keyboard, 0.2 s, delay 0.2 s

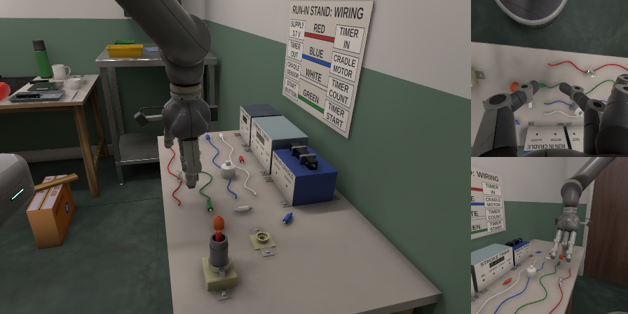R -100 345 631, -3 100 7, -30 -7 95, 38, tips 0 -32 176, 30 123 159, 0 30 178, -30 122 159. Camera 1221, 1 44 90, 100 -2 0

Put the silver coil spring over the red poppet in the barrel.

> a15 f10 w40
